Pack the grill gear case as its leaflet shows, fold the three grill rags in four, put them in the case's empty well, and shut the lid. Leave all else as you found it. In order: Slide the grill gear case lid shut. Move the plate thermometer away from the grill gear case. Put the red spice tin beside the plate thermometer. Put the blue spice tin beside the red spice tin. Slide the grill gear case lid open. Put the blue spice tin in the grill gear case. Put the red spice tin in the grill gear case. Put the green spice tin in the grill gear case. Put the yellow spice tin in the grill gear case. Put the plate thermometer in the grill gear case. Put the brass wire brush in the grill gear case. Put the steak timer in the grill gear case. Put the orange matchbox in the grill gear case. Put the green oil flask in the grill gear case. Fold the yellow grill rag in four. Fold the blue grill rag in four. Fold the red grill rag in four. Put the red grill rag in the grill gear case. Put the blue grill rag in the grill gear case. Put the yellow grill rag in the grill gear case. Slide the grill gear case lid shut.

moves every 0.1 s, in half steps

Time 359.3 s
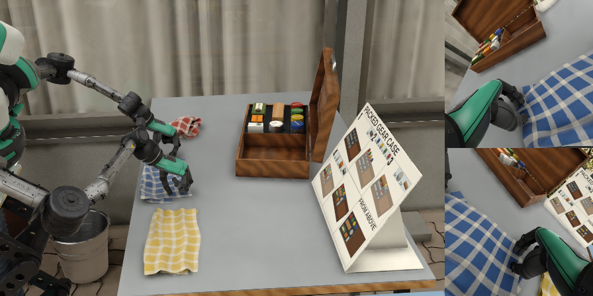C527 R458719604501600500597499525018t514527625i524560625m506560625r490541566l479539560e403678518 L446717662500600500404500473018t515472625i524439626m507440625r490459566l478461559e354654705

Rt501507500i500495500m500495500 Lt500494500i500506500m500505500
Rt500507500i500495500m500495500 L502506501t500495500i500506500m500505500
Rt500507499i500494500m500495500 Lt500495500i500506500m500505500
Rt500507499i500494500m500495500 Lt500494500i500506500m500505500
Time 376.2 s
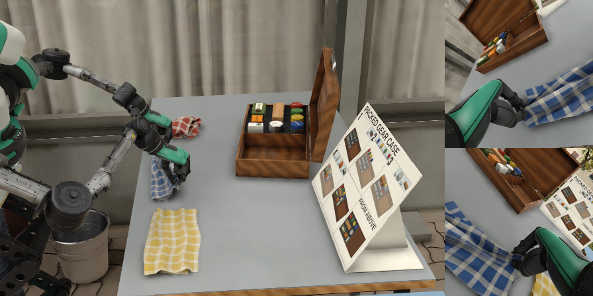C527 R460711605501600501597499525000t515533625i524546624m506547626r490543556l478542551e404675519 L443709662500600500404501473001t515467625i523451625m506452626r490457556l478458551e350650706

R501474496 L508470496501502498500
R502456494501504498500 L512454496500506496500
R503448492500506496500 L517446495500508496500
R505442491500506496500 L517438494501508496500i498509496
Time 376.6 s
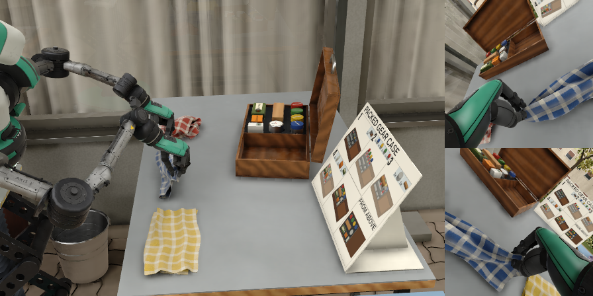C527 R460702604503600501598497522000t515533625i524546624m506547626r490543556l478542551e406673519 L446700661503600500403503477001t515467625i523451625m506452626r490457556l478458551e351649706

R505440491500506496500e513472499 L519436494501508496500
R505438491500506496500 L520436492500508496500
R507438492500506496500 L524436494500506496500
R511438493501506498500 L525438494501506496500t501481494
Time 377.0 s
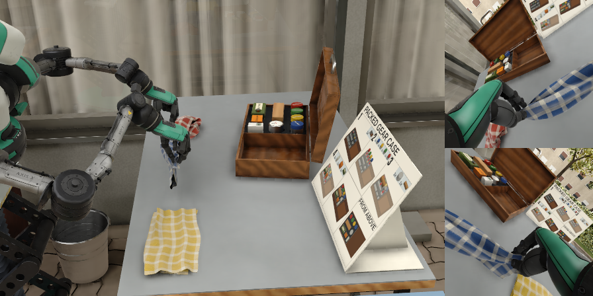C527 R462689602506600501598494518000t515533625i524546624m506547626r490543556l478542551e408668520 L450687660506600501402506482001t515467625i524450626m506452626r490457556l478458551e353648706

R514440492501506496500 L527440495501506496500
R518440492500506496500 L532442495500506494500
R518442492500506496500 L536442496500506494500
R519440494500504496500 L536444496500506494500
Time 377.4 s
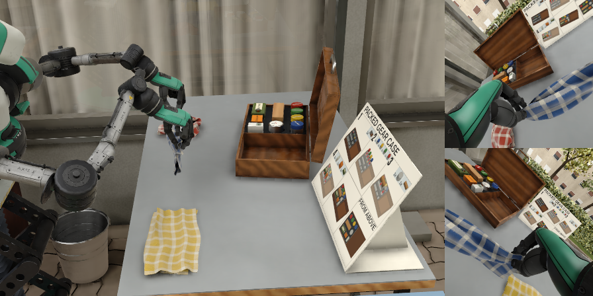C527 R466677601509600501599491513000t515533625i524546624m506547626r490543556l478542551e410662521 L457675659510600501401510486001t515467625i524450626m506452626r490457556l478458551e359648704

R521442495500504494500 L536444496e535492487
R524442494500506494500 L537444497502504494500
R524442494502506494500 L537444497502506494500
R522444493501504496500 L538446495500506494500
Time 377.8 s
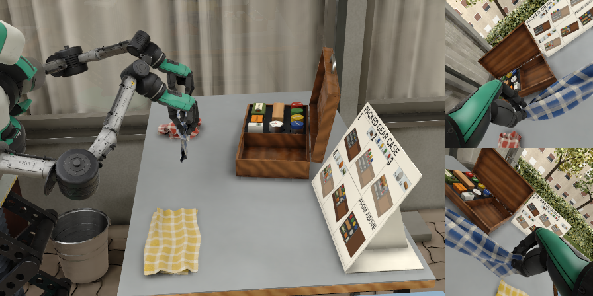C527 R471665600513599501599487510000t515533625i524546624m506547626r490543556l478542551e412656524 L465664659513599501401513490001t515467625i524450626m506452626r490457556l478458551e366647701

R521444495500504494500e508464507 L537444497500504494500
R521446495500506494500 L536448496500504494500
R519452494 L531452497
R515464495501504496500 L525462496501504496500
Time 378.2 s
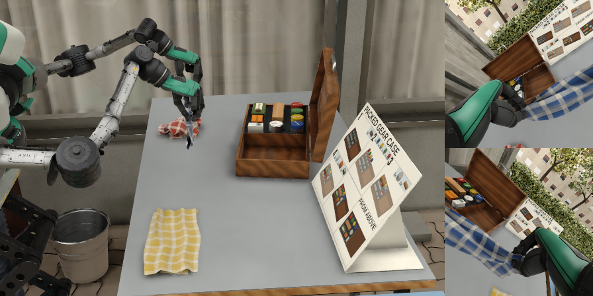C527 R475655598516599501599484507000t515533625i524547624m506547626r490543556l478542551e413649526 L472653658516599501402516492001t516467625i524450626m506452626r490457556l478458551e374645697

R510476497 L516474497
R504486500 L507486498
hold
hold
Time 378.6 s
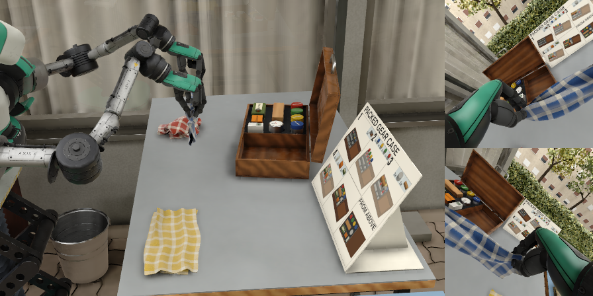C527 R476652598517599501598483506000t515533625i524547624m506547626r490543556l478542551e414648526 L474651658517599501402517493001t516467625i524450626m506452626r490457556l478458551e376644696

hold
L500500500
hold
hold
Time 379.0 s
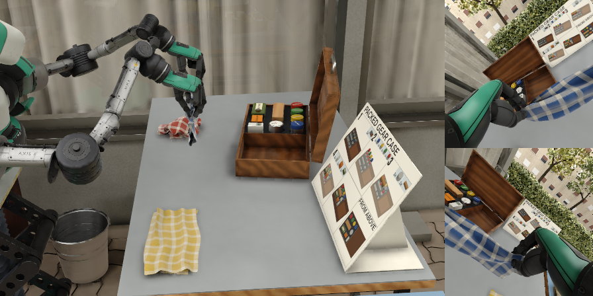C527 R476653598517599501598483506000t515533625i524547624m506547626r490543556l478542551e414648526 L474651658517599501402517493001t516467625i524450626m506452626r490457556l478458551e376644696

hold
hold
hold
hold
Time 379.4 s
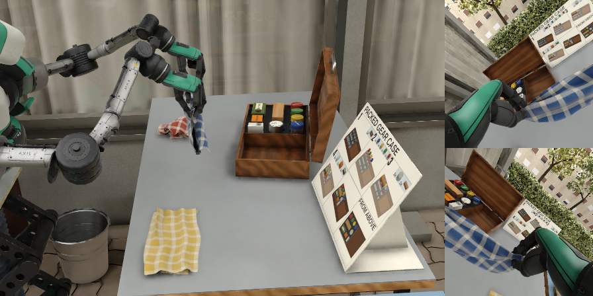C527 R476653598517599501598483506000t515533625i524546624m506547626r490543556l478542551e414648526 L474651658517599501402517493001t516467625i524450626m506452626r490457556l478458551e376644696

hold
hold
hold
hold
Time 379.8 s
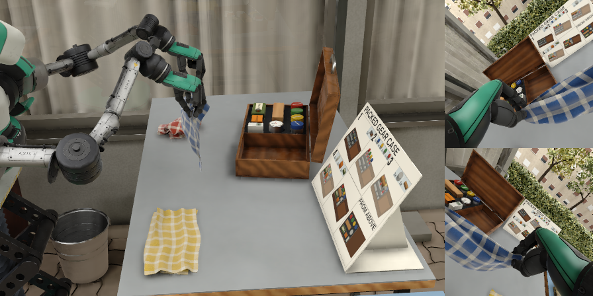C527 R476653598517599501598483506000t515533625i524546624m506547626r490543556l478542551e414648526 L474651658517599501402517493001t516467625i524450626m506452626r490457556l478458551e376644696

hold
hold
hold
hold
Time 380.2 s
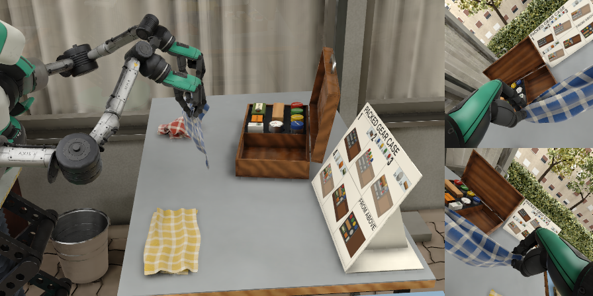C527 R476653598517599501598483506000t515533625i524546624m506547626r490543556l478542551e414648526 L474651658517599501402517493001t516467625i524450626m506452626r490457556l478458551e376644696

hold
hold
hold
hold
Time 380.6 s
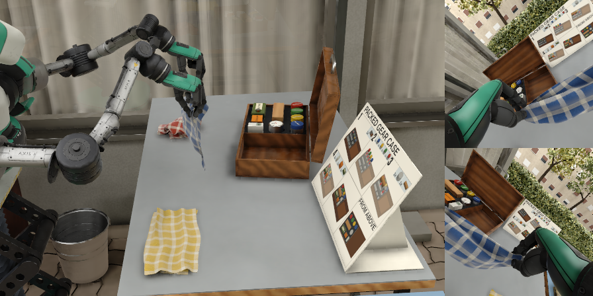C527 R476653598517599501598483506000t515533625i524546624m506547626r490543556l478542551e414648526 L474651658517599501402517493001t516467625i524450626m506452626r490457556l478458551e376644696

hold
hold
hold
hold
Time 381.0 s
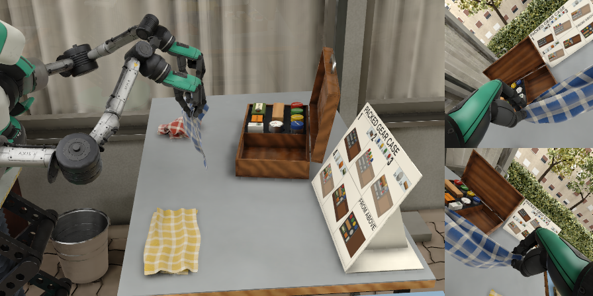C527 R476653598517599501598483506000t515533625i524546624m506547626r490543556l478542551e414648526 L474651658517599501402517493001t516467625i524450626m506452626r490457556l478458551e376644696

hold
hold
hold
hold
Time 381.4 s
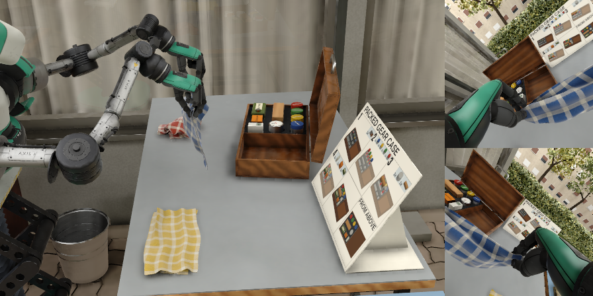C527 R476653598517599501598483506000t515533625i524546624m506547626r490543556l478542551e414648526 L474651658517599501402517493001t516467625i524450626m506452626r490457556l478458551e376644696

hold
hold
hold
hold
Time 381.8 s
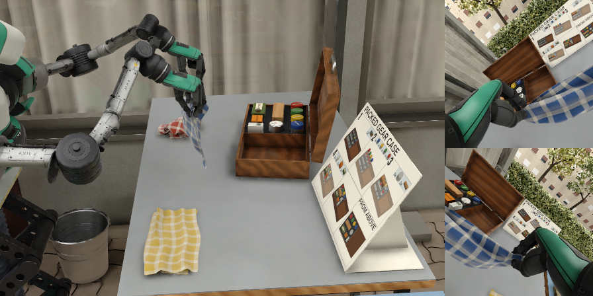C527 R476653598517599501598483506000t515533625i524546624m506547626r490543556l478542551e414648526 L474651658517599501402517493001t516467625i524450626m506452626r490457556l478458551e376644696

hold
hold
hold
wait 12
R497496501 L499504504496500499500
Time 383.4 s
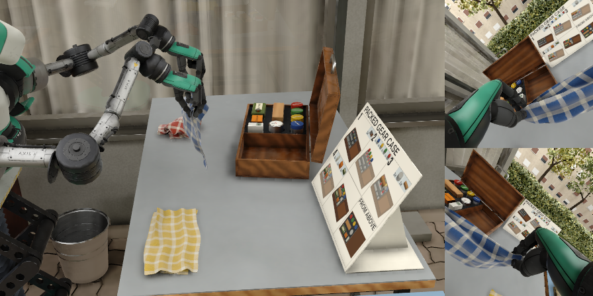C527 R476653598517599501598483506000t515533625i524546624m506547626r490543556l478542551e414648526 L474651658517599501402517493001t516467625i524450626m506452626r490457556l478458551e376644696

R497494503499500497500 L498512506491502497500
R496490505500498496500 L497520508486502497500
R497488508 L495524509484500498500
R497486509501500496500 L495528509482500498500
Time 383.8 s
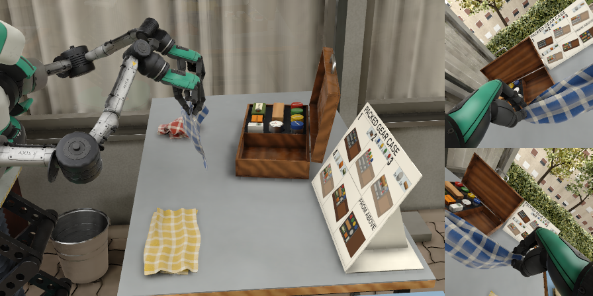C527 R476651599519598501598481507000t515533625i524547624m506547626r490543556l478542551e414647527 L473655659518598493402518492001t516467625i524450626m506452626r490457556l478458551e372646698

R496486511 L495530507480500497500
R494484511500500496500 L496534505478500496500
R496482511500500496500 L496538505477498498500
R495480513500500494500 L495540502475498497500
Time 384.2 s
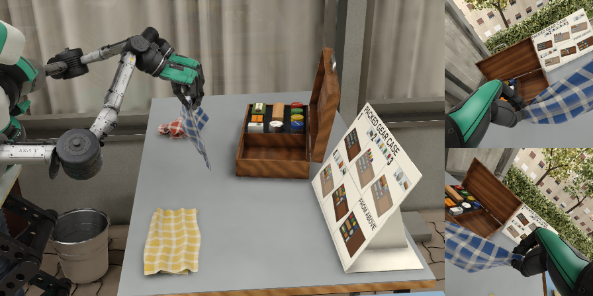C527 R475648602522598501597478507000t515533625i524547624m506547626r490543556l478542551e414645529 L473662659520596479402519489001t516467625i524450626m506452626r490457556l478458551e366649701

R495480513 L494540498472500496500e465504515
R493480512500500496500 L494542493472500496500
R493478512500500494500 L495542492472498496500
R494478515500500494500 L494542487470498495500
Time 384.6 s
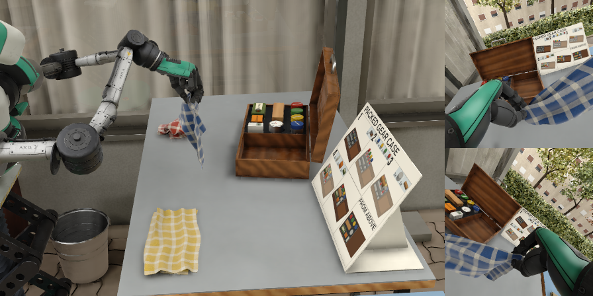C527 R474644604525597501597475507000t515533625i524547625m506547626r490543556l478542551e414643531 L472670658523589460403519485001t516467625i524450626m506452626r490457556l478458551e359650704

R494478515502500494500 L495540483470498495500
R494478515502500494500 L495538479470498495500
R494478515500500494500 L496534475470498495500
R494478515500500494500 L497532473469498497500
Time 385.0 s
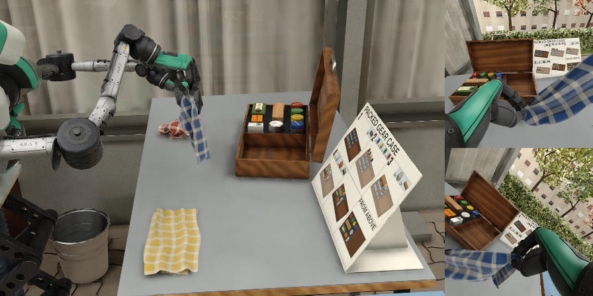C527 R473639608529596502595471506000t515533625i524547625m506547626r490543556l478542551e414641533 L471677653526577443404518480001t516467625i524450626m506452626r490457556l478458551e355653705

R493478514500500494500 L496530471469500497500
R493478514 L497526467472500496500
R495480513500500496500 L498522465474498497500
R495480513500500494500 L498520465474498497500
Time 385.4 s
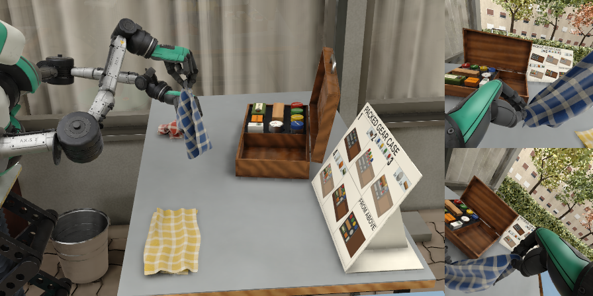C527 R472635611532595502594468506000t515533625i524547625m506547626r490543556l478542551e413639536 L471682646528564428404516476001t516467625i524450626m506452626r490457556l478458551e354656704

R496482511e499484504 L495518466475498497500
R494482511501500496500e499480502 L497512467477498498500
R495482509501500496500e499478502 L497508467479498499500
R495484509501500496500e498482499 L498506470482498498500
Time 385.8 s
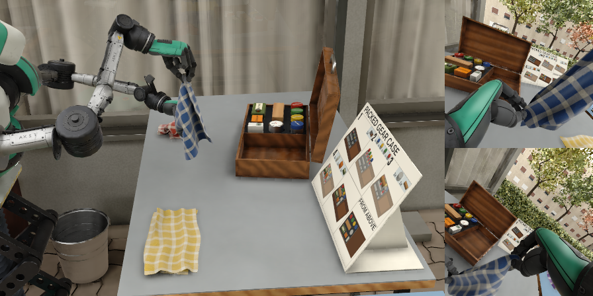C527 R472632613535593502593465506000t515533625i524547625m506547626r490543556l478542551e413635537 L470685639530550419405513472001t516467625i524450625m506452626r490457556l478458551e355659703

R497486508e498480499 L497506473484500498500
R497490508501500498500 L499504480486500497500
R498492506 L499502485490500498500
R499494504501500498500 L500500489494500500500
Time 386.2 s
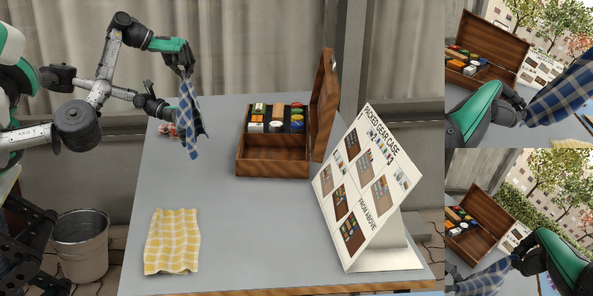C527 R471630615537593502593463506000t515533625i524547625m506547626r490543556l478542551e413632538 L470685634531541414405511471001t516467625i524450625m506452626r490457556l478458551e355662702

hold
R498498499
hold
hold
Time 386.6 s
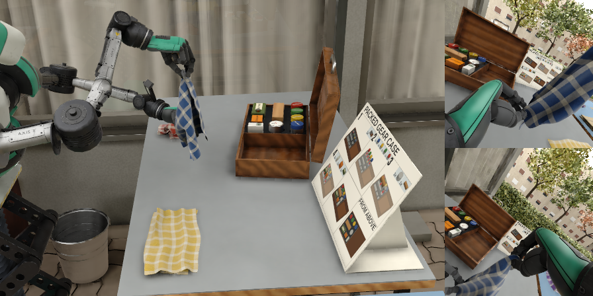C527 R471629615537593502593462506000t515533625i524547625m506547626r490543556l478542551e413632538 L470685633531540414405511471001t516467625i524450625m506452626r490457556l478458551e355662702

hold
hold
hold
hold
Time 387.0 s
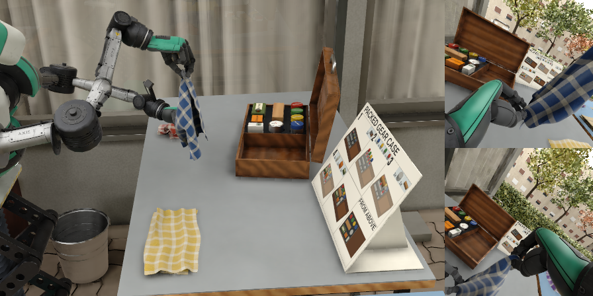C527 R471629615537593502593463506000t515533625i524547625m506547626r490543556l478542551e413632538 L470685633531540414405511471001t516467625i524450625m506452626r490457556l478458551e355662702

hold
hold
hold
hold
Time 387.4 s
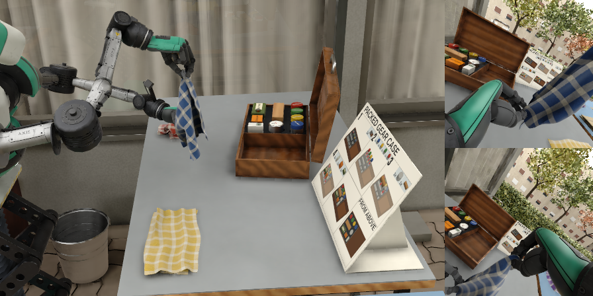C527 R471629615537593502593463506000t515533625i524547625m506547626r490543556l478542551e413632538 L470685633531540414405511471001t516467625i524450625m506452626r490457556l478458551e355662702

hold
hold
hold
hold
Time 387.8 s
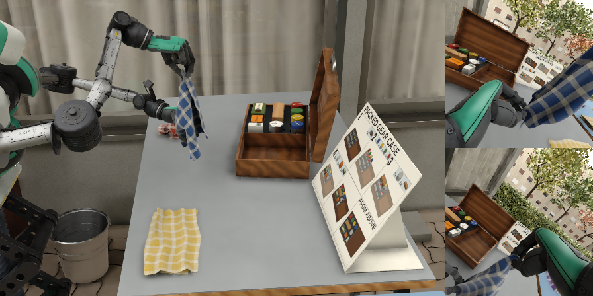C527 R471629615537593502593463506000t515533625i524547625m506547626r490543556l478542551e413632538 L470685633531540414405511471001t516467625i524450625m506452626r490457556l478458551e355662702

hold
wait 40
Lt501487495i499504498m500503497r500501501l500500501
Lt500500498i500490501m501488500r500502504l501502503
Lt499512499i502478501m500477500r500501506l501503506
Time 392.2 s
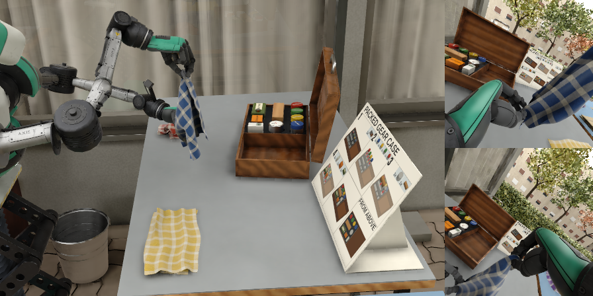C527 R471629615537593502593463506000t515533625i524547625m506547626r490543556l478542551e413632538 L470685633531540414405511471003t516466624i525448626m507449626r490458557l478459552e355662702

Lt499516500i500480500m499480499r500502508l501502506
Li499483499m499483500l500501505
Lt500506500i498493499m500493500l500500503
Lr500500502
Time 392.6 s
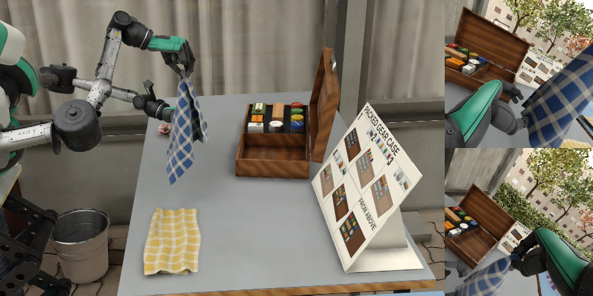C527 R471629615537593502593463506000t515533625i524547625m506547626r490543556l478542551e413632538 L470685633531541414405511471040t515481624i524426625m506426625r490460565l479461559e355662702

hold
hold
hold
hold
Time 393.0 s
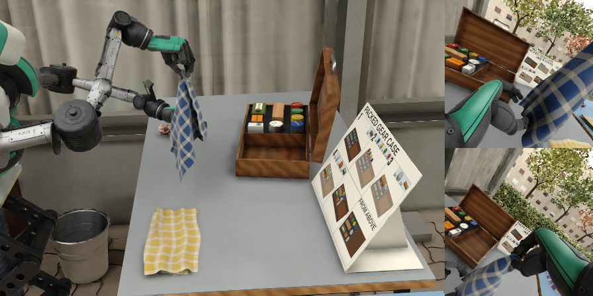C527 R471629615537593502593463506000t515533625i524547625m506547626r490543556l478542551e413632538 L470685633531540414405511471040t515481624i524426625m506426626r490460566l479461559e355662702

hold
hold
hold
hold
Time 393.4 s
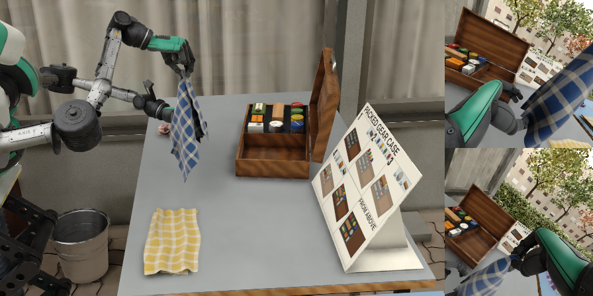C527 R471629615537593502593463506000t515533625i524547625m506547626r490543556l478542551e413632538 L470685633531540414405511471040t515481624i524426625m506426626r490460566l479461559e355662702

hold
hold
hold
hold
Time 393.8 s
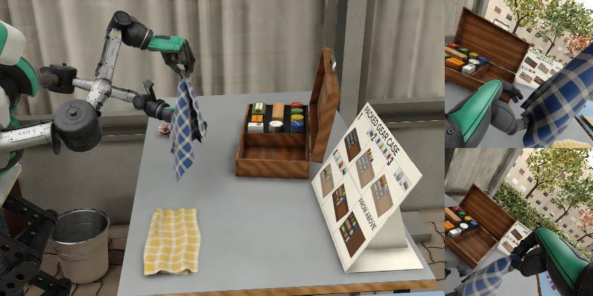C527 R471629615537593502593463506000t515533625i524547625m506547626r490543556l478542551e413632538 L470685633531540414405511471040t515481624i524426625m506426626r490460566l479461559e355662702

hold
hold
hold
hold
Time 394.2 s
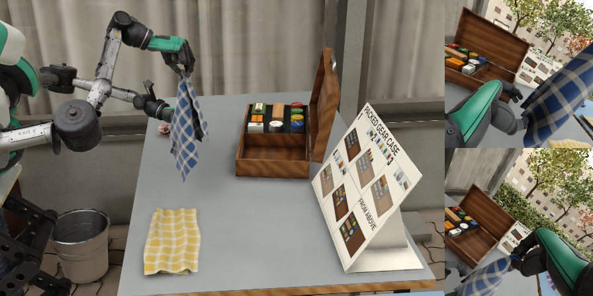C527 R471629615537593502593463506000t515533625i524547625m506547626r490543556l478542551e413632538 L470685633531540414405511471040t515481624i524426625m506426626r490460566l479461559e355662702

hold
hold
hold
hold
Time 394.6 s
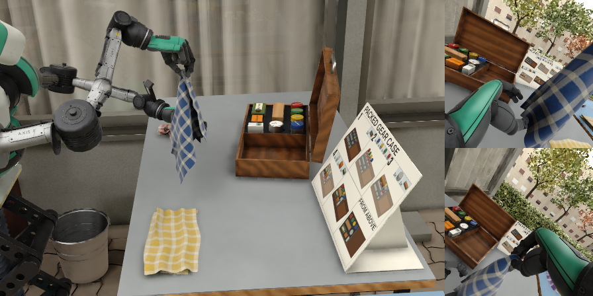C527 R471629615537593502593463506000t515533625i524547625m506547626r490543556l478542551e413632538 L470685633531540414405511471040t515481624i524426625m506426626r490460566l479461559e355662702

hold
hold
hold
hold
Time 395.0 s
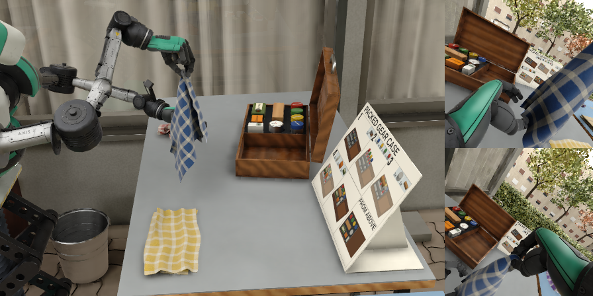C527 R471629615537593502593463506000t515533625i524547625m506547626r490543556l478542551e413632538 L470685633531540414405511471040t515481624i524426625m506426626r490460566l479461559e355662702

hold
hold
hold
hold
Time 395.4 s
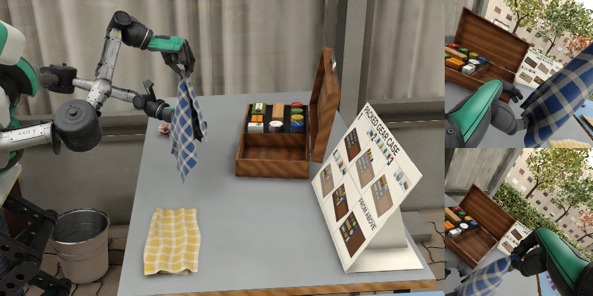C527 R471629615537593502593463506000t515533625i524547625m506547626r490543556l478542551e413632538 L470685633531540414405511471040t515481624i524426625m506426626r490460566l479461559e355662702

hold
hold
hold
hold
